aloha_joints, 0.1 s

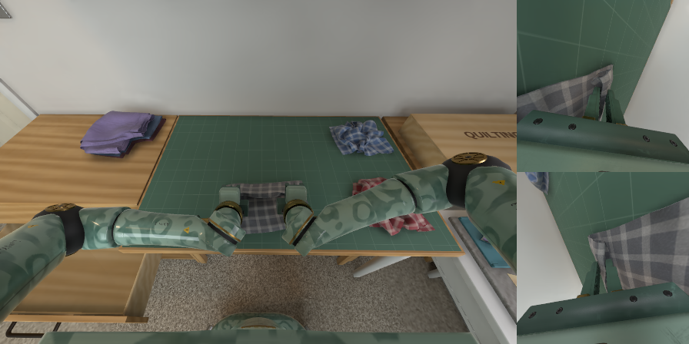R joints 79 26 -117 119 38 -109 59, 474 -92 827, 81 0 -58, -58 0 -81, 12. L joints 58 27 -94 118 29 -110 39, 469 70 824, 81 -1 -59, 59 -1 81, 12. Torso joints 294. Base. Head 0 52. Camera 159 0 1323, 62 0 -78, 0 -100 0
[1.011, 0.478, -1.646, 2.056, 0.500, -1.921, 0.681, 0.11, 1.384, 0.452, -2.046, 2.085, 0.662, -1.903, 1.036, 0.11, 0.294, 0.000, 0.000, 0.000, 0.002, 0.901]

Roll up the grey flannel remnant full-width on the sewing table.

[1.007, 0.478, -1.631, 2.090, 0.544, -1.967, 0.688, 0.16, 1.394, 0.456, -2.042, 2.120, 0.702, -1.931, 1.048, 0.17, 0.294, 0.000, 0.000, 0.000, 0.002, 0.902]
